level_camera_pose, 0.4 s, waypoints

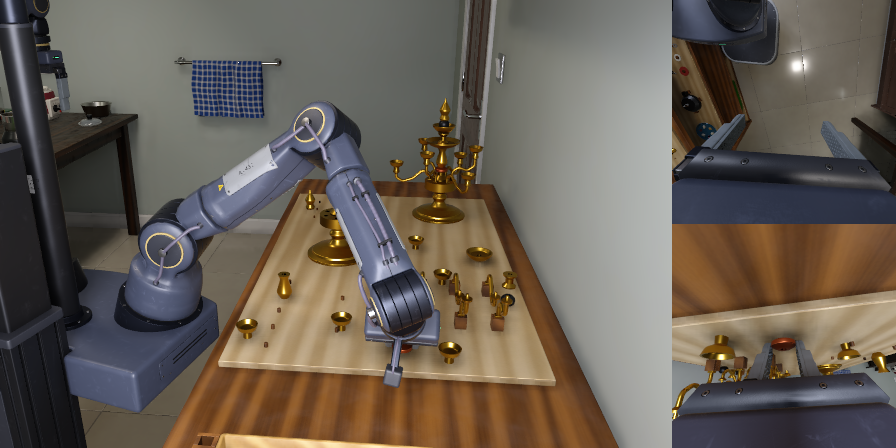R 112 549 878, 10 71 70, -99 0 15, 33. L -685 252 1437, 0 100 0, -94 0 35, 110. Base. Camera 581, 0 36 93, 100 0 0
R528637470510571570401500515033 L329563609500600500406500535110 B500500500

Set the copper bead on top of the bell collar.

R525623482503571570400500504000
